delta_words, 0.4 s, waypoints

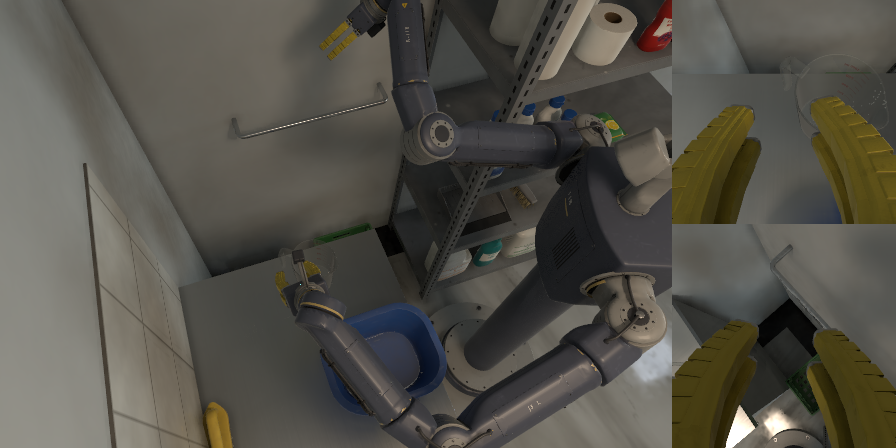R -1 818 982, -63 78 6, 41 27 87, 41. L -89 1057 460, -29 69 66, 91 -2 42, 41. Camera 1297, 1 87 50, 100 -1 0

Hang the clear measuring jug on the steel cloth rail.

R left 81 down 18 near 59 tipaway 10 cw 14 tipleft 12 close 1 L right 20 up 44 near 107 tipaway 0 close 1
